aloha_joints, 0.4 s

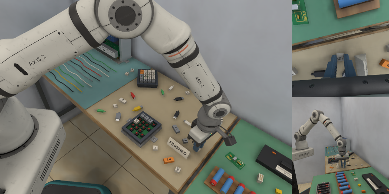R joints 80 54 89 0 37 56, 169 -588 841, 0 0 -100, -69 72 0, 15. Torso joints 566. Base. Camera -259 -408 1479, 72 3 -69, 9 -100 4
[1.388, 0.949, 1.552, 0.006, 0.644, 0.982, 0.14, 0.566, 0.000, 0.000, 0.000]

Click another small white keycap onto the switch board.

[1.350, 0.772, 1.739, 0.007, 0.631, 0.984, 0.10, 0.566, 0.000, 0.000, 0.000]
